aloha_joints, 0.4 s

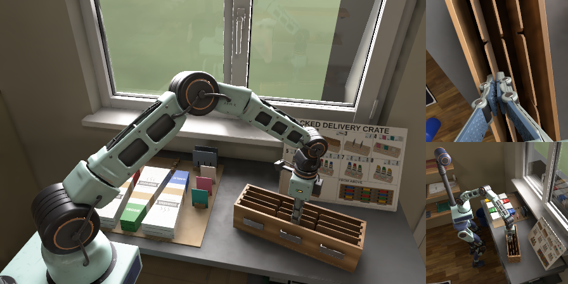R joints 40 54 -23 76 23 55 37, 386 -486 107, 0 0 -100, 97 -26 0, 2. Torso joints 382. Base. Camera -342 -384 846, 82 18 -55, 21 -98 -1
[0.699, 0.943, -0.402, 1.320, 0.396, 0.959, 0.652, 0.01, 0.382, 0.000, 0.000, 0.000]

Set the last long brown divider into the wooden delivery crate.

[0.705, 0.950, -0.396, 1.317, 0.402, 0.957, 0.647, 0.08, 0.382, 0.000, 0.000, 0.000]
